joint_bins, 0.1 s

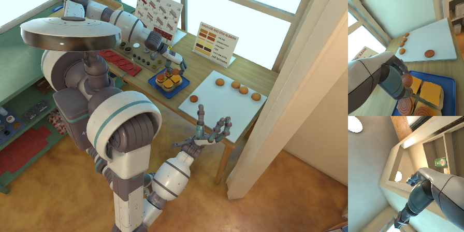R joints -20 18 -1 135 38 63 50, 326 -288 1249, 48 34 81, -7 -91 42, 119, tips 21 -14 152, 30 130 154, 6 130 154. L joints 102 67 -118 121 58 -31 26, 551 225 940, 0 0 -100, -73 68 0, 44, tips 22 -24 154, 34 -89 154, 9 -89 155. Torso joints 549. Base. Camera -79 -601 1998, 32 45 -83, 77 -64 -5

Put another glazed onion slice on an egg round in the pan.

128 128 128 128 128 128 128 255 128 128 128 128 128 128 128 128 128 124 127 128 126 124 130 130 63 128 128 128 128 128 128 128 128 128 128 128 128 128
